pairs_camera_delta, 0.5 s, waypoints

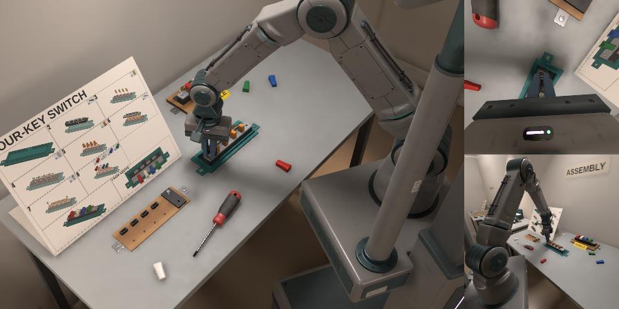R -60 -6 1383, 0 67 75, -98 -14 12, 8. Base. Camera 1076, 1 -67 -75

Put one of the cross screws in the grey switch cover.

position x=+0 y=+0 z=+0 grip=+15 | base forward=+0 left=+0 turn_left=+0.0
